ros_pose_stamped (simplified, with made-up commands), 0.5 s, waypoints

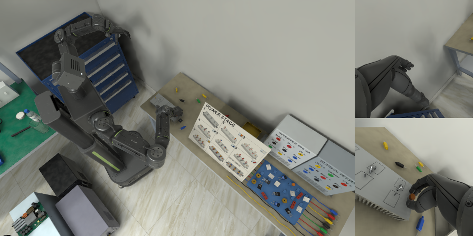R 481 -237 55, 2 1 -100, 99 10 2, 19, tips 14 25 103, 21 56 105, 5 57 105, -8 36 47, -18 35 43. L 448 330 312, 0 0 -100, -100 0 0, 81, tips 13 10 103, 18 -89 104, 3 -90 105, -11 -90 102, -24 -88 86. Base. Camera 182 -810 1211, 22 42 -88, 82 -57 -7
right_pose: {position: {x: 0.4807, y: -0.2374, z: 0.0555}, orientation: {x: 0.670, y: 0.742, z: 0.008, w: 0.005}}
right_gripper: {position: 0.0189}
right_thumb: {thumb_x: 0.0136, thumb_y: 0.0252, thumb_z: 0.1033}
right_index: {index_x: 0.0205, index_y: 0.0562, index_z: 0.1048}
right_middle: {middle_x: 0.0053, middle_y: 0.0573, middle_z: 0.1050}
right_ring: {ring_x: -0.0084, ring_y: 0.0361, ring_z: 0.0470}
right_little: {little_x: -0.0182, little_y: 0.0350, little_z: 0.0426}
left_pose: {position: {x: 0.4484, y: 0.3304, z: 0.3125}, orientation: {x: 0.707, y: -0.707, z: -0.001, w: 0.001}}
left_gripper: {position: 0.0806}
left_thumb: {thumb_x: 0.0126, thumb_y: 0.0104, thumb_z: 0.1033}
left_index: {index_x: 0.0177, index_y: -0.0891, index_z: 0.1042}
left_middle: {middle_x: 0.0034, middle_y: -0.0895, middle_z: 0.1052}
left_ring: {ring_x: -0.0105, ring_y: -0.0901, ring_z: 0.1021}
left_little: {little_x: -0.0237, little_y: -0.0879, little_z: 0.0857}
base: {forward: 0.0000, left: 0.0000, turn_left: 0.000}

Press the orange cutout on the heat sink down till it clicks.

right_pose: {position: {x: 0.4833, y: -0.2380, z: 0.0650}, orientation: {x: 0.670, y: 0.742, z: 0.007, w: 0.003}}
right_gripper: {position: 0.0231}
right_thumb: {thumb_x: 0.0125, thumb_y: 0.0217, thumb_z: 0.1044}
right_index: {index_x: 0.0205, index_y: 0.0566, index_z: 0.1048}
right_middle: {middle_x: 0.0053, middle_y: 0.0578, middle_z: 0.1050}
right_ring: {ring_x: -0.0083, ring_y: 0.0340, ring_z: 0.0534}
right_little: {little_x: -0.0183, little_y: 0.0329, little_z: 0.0479}
left_pose: {position: {x: 0.4483, y: 0.3305, z: 0.3124}, orientation: {x: 0.707, y: -0.707, z: 0.000, w: 0.001}}
